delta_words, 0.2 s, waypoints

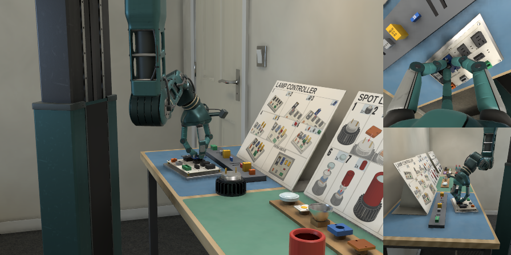R 23 327 1424, 10 99 0, -73 8 -68, 14, tips 0 -10 149, 17 10 153, -14 8 151. Base. Camera 378, 0 17 99, 100 1 0

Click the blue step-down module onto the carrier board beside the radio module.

R down 8 tipaway 0 close 13t500500500i490494495m508495496 B500500500
